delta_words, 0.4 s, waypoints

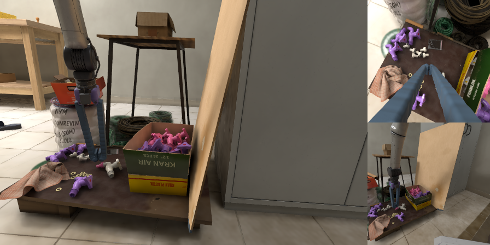R -354 400 791, -2 98 21, 98 -2 21, 0. Camera 560, 1 29 96, 100 -4 0

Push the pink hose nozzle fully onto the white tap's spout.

R right 2 down 14 near 4 tipaway 0
